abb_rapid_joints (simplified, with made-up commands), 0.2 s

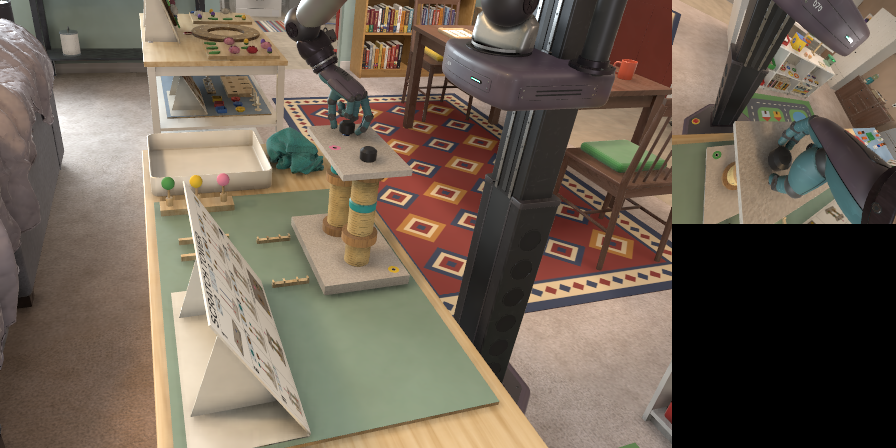R joints -19 63 -48 104 -129 -81 -19, 369 -67 314, 0 0 -100, -78 62 0, 45, tips 14 17 125, 23 77 125, 6 77 125, -10 40 66, -21 39 60. Torso joints 953. Base. Camera 795 1062 773, -30 -81 -51, -95 31 8
MoveAbsJ [-18.9,63.4,-47.7,103.8,-129.2,-80.6,-19.4], v10, fine, tool0;
g_MoveTo 44.8;
Set_thumb [14.5,17.0,124.6];
Set_index [23.3,76.9,125.3];
Set_middle [6.1,76.9,125.3];
Set_ring [-9.7,40.0,65.9];
Set_little [-21.1,38.9,59.6];
Set_torso [952.5];
Set_base [0.0,0.0,0.0];

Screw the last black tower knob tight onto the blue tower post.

MoveAbsJ [-27.5,63.7,-47.5,103.2,-142.6,-73.8,-35.4], v200, fine, tool0;
g_MoveTo 37.2;
Set_thumb [15.5,24.0,124.7];
Set_index [23.3,70.9,125.3];
Set_middle [6.1,70.9,125.3];
Set_ring [-9.8,40.1,65.3];
Set_little [-20.8,38.9,59.5];
Set_torso [953.5];
Set_base [-0.1,0.0,0.0];
